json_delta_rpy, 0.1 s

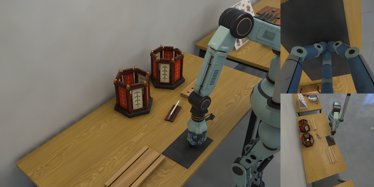R 186 443 35, 0 1 -100, -68 73 1, 0, tips 0 -8 147, 7 3 147, -6 3 147. Base. Camera -317 1346 1069, 55 -59 -59, -75 -66 -4

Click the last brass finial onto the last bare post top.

{"arm": {"position": {"x": -2.1, "y": -1.4, "z": -2.1}}}
